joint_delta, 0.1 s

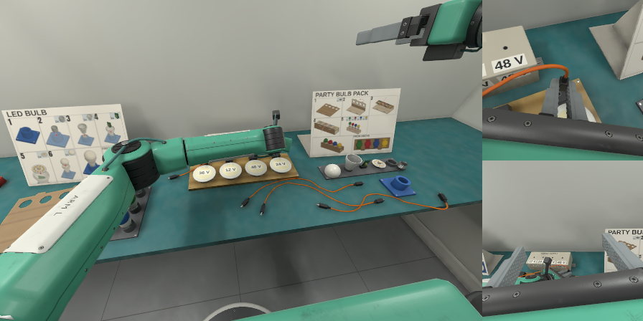R joints 70 76 -17 129 -102 73 38, 500 -356 486, 93 26 -27, 25 -97 -6, 110. L joints 83 -5 -92 76 -142 59 -114, 684 -252 101, 68 -38 -63, -50 -87 -1, 11. Torso joints 543. Base. Camera 137 -16 540, 73 -11 -68, -15 -99 0

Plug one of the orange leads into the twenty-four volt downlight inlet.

R499501501500501498500500 L497500498499497498502489 B500500500
